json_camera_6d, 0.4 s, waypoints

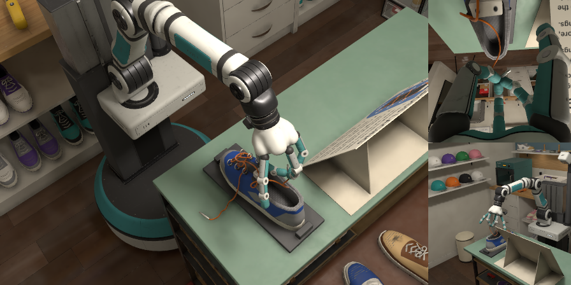R 172 74 1053, 39 79 48, 84 -9 -54, 1, tips 0 -11 133, 93 -31 143, 6 4 136, -6 4 136, -94 -30 142. Base. Camera 1114, -8 -58 -81
{"arm": {"position": [0.172, 0.074, 1.053], "rotation": [0.378, -0.612, 0.695, 0.838, -0.094, -0.538], "gripper": 0.001, "thumb": [0.000, -0.011, 0.133], "index": [0.093, -0.031, 0.143], "middle": [0.006, 0.004, 0.136], "ring": [-0.006, 0.004, 0.136], "little": [-0.094, -0.030, 0.142]}, "base": [0.000, 0.000, 0.000]}

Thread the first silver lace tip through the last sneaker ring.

{"arm": {"position": [0.173, 0.075, 1.051], "rotation": [0.409, -0.610, 0.678, 0.820, -0.081, -0.567], "gripper": 0.000, "thumb": [0.000, -0.008, 0.130], "index": [0.093, -0.031, 0.143], "middle": [0.000, 0.000, 0.132], "ring": [-0.001, 0.001, 0.131], "little": [-0.094, -0.031, 0.142]}, "base": [0.000, 0.000, 0.000]}
